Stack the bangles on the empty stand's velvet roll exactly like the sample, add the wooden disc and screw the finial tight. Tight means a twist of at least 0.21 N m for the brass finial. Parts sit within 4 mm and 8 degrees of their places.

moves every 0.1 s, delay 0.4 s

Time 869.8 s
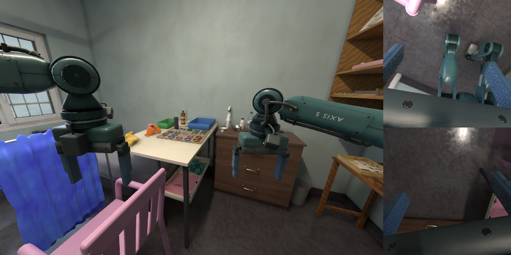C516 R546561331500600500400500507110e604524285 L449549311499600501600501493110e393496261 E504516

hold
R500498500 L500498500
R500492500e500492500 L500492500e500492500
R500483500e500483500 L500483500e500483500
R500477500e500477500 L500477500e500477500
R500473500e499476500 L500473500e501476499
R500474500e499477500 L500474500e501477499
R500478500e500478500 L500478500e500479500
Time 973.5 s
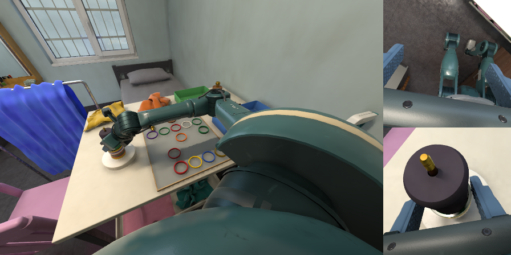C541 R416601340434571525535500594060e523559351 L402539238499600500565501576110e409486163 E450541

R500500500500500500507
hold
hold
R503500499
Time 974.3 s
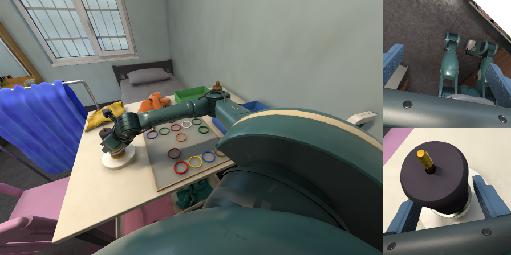C541 R416601340434571525535500594067e523559351 L402539238499600500565501576110e409486163 E450541

R530501491500485500500
R524504494500482500500
R522505496499481500500
R522505495499481499500e528484497
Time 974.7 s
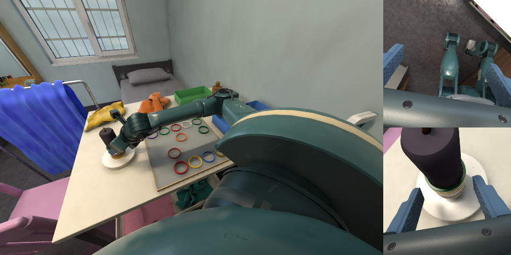C541 R424600337433571524533500594067e533558352 L402539238499600500565501576110e409486163 E450541

R522504496500481499500
R521504496500481500500
R522505496500481500500
R523505496500480500500
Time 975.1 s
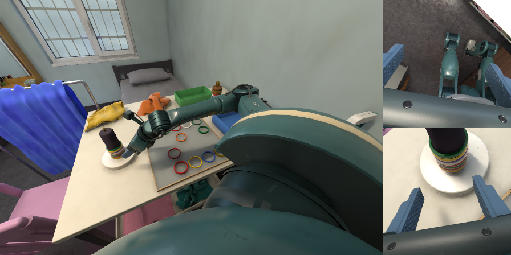C541 R436601334430571509512500599067e548554351 L402539238499600500565501576110e409486163 E450541

R523504496500480500500
R523505495500480500500
R523505495500480500500
R523504495500480500500
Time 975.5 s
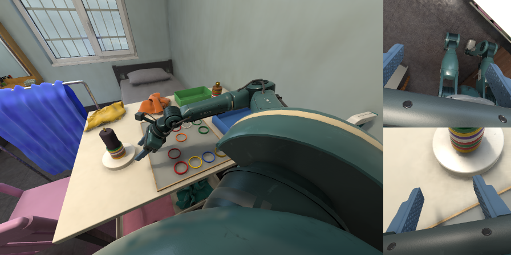C541 R447603331431571486481500598067e558549349 L402539238499600500565501576110e409487163 E450541

R523504496500481500500
R523504496500481500500
R525504496500480500500
R527505495500480500500
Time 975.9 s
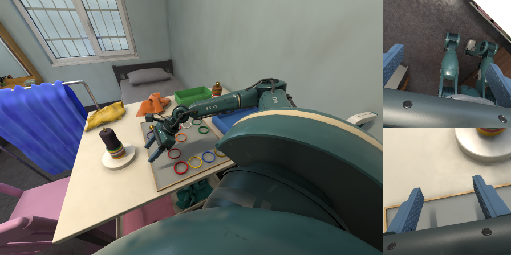C541 R456605330437571468454500589067e564548347 L402539238499600500565501576110e409487163 E450541

R529505495500481500500
R531506496500481500500
R533506495500481499500
R534507495500481499500
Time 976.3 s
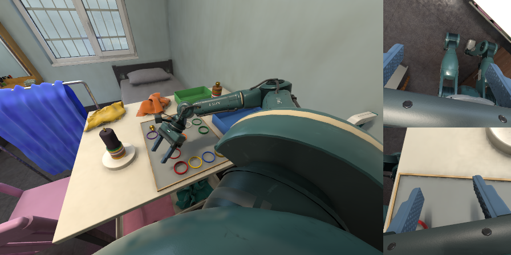C541 R466607328449571451431500573067e567548346 L402539238499600500565501576110e409487163 E450541

R529506496500484500500
R522504497500488500500
R512502498
R504501499500498499500
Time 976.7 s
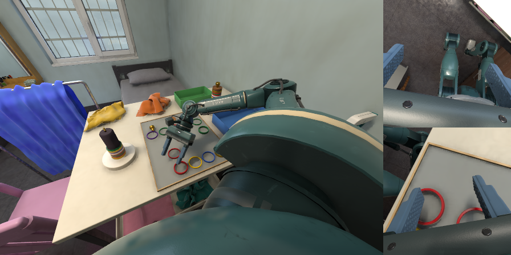C541 R480609326464571439414500551067e570547344 L402539238499600500565501576110e409487163 E450541

hold
hold
R497508494
R495515489
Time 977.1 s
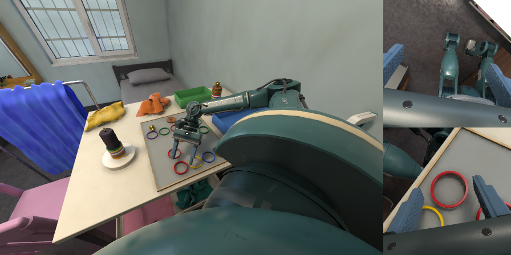C541 R489611325475571434406500535067e572547343 L402539238499600500565501576110e409487163 E450541

R496518490
R498515496
R500510499
R500504500
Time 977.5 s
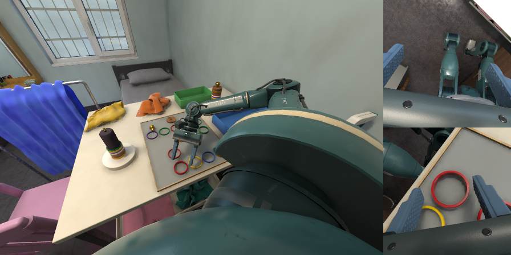C541 R489612324476571434406500535067e571547344 L402539238499600500565501576110e409487163 E450541

hold
hold
R500500500500500500483
hold
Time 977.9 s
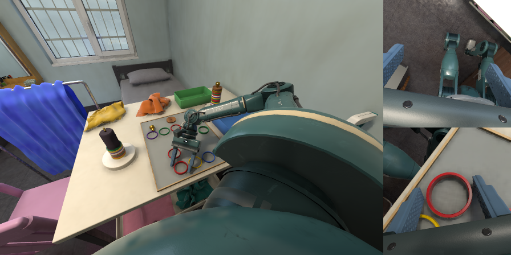C541 R488618321476571434406500535067e569549344 L402539238499600500565501576110e409487163 E450541

hold
hold
hold
hold
hold
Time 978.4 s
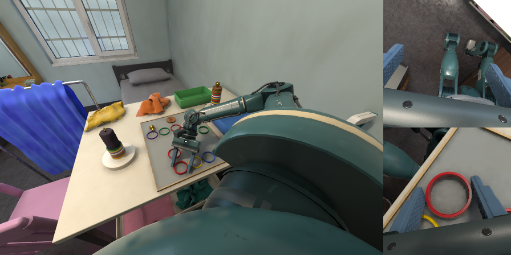C541 R488619321476571434406500535060e569550345 L402539238499600500565501576110e409487163 E450541

hold
R497484501500501500500
R492468502500503500500
R480463504500509500500
R467468507500516500500
R460471509500519501500
R459471509500520501500
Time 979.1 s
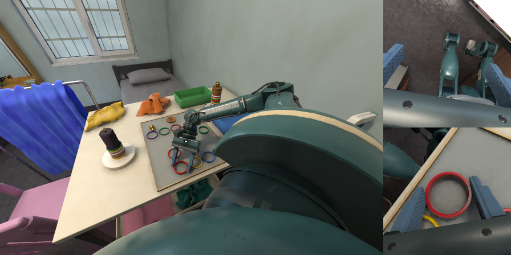C541 R487616322475571434406500535059e569549344 L402539238499600500565501576110e409487163 E450541

R459471509500520501500e486496507
R458471510499520501500e483495508
R459472511500520500500
R460472510500520500500
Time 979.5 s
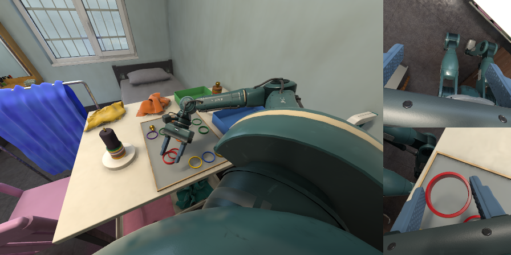C541 R475602324463571440415500553059e568547345 L402539238499600500565501576110e409487163 E450541

R460471510500520501500
R459472511500520501500
R457475512500521500500
R456479512500520500500
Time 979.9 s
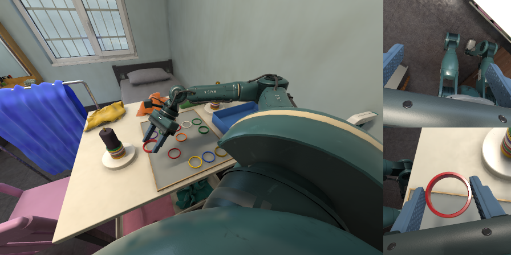C541 R460591328449571451431501572059e562545348 L402539238499600500565501576110e409486163 E450541

R452484512500518500500
R449490512500515500500e455491506
R455497511500512500500
R465500509500509501500
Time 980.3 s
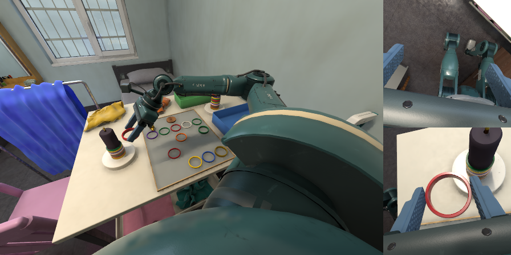C541 R440578333436571470458500591059e551543352 L402539238499600500565501576110e409486163 E450541

R481502506
hold
hold
hold
